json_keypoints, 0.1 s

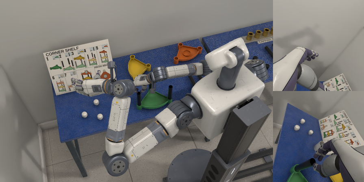R 475 193 189, 11 1 -99, 70 71 8, 11, tips 15 34 124, 23 61 126, 6 60 125, -10 40 65, -21 39 59. L 396 501 616, 89 -9 -45, -11 -99 -3, 96, tips 15 12 123, 21 -106 124, 4 -106 125, -13 -107 122, -28 -104 102. Base. Camera -434 703 1632, 51 -28 -81, -52 -86 -3
{"right": {"points": [462.2, 191.3, 308.0, 463.9, 182.0, 187.3, 485.8, 204.1, 190.0], "thumb": [14.8, 34.3, 124.0], "index": [23.4, 60.6, 125.5], "middle": [6.3, 60.5, 124.9], "ring": [-9.6, 40.1, 65.2], "little": [-21.1, 39.4, 58.8]}, "left": {"points": [288.7, 511.1, 669.8, 389.1, 443.1, 614.4, 401.9, 558.3, 617.8], "thumb": [15.0, 12.0, 123.1], "index": [21.1, -105.7, 124.2], "middle": [4.0, -106.2, 125.3], "ring": [-12.6, -106.9, 121.5], "little": [-28.2, -104.4, 102.2]}, "base": [0.0, 0.0, 0.000]}

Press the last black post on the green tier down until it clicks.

{"right": {"points": [473.6, 167.8, 323.0, 476.1, 158.9, 202.5, 496.6, 179.6, 204.9], "thumb": [15.1, 34.9, 124.2], "index": [23.4, 58.4, 125.8], "middle": [5.9, 59.1, 125.5], "ring": [-9.7, 40.1, 65.3], "little": [-20.9, 39.4, 59.0]}, "left": {"points": [287.3, 510.1, 670.4, 387.7, 442.2, 615.1, 400.6, 557.4, 618.6]}, "base": [0.0, -0.1, 0.000]}
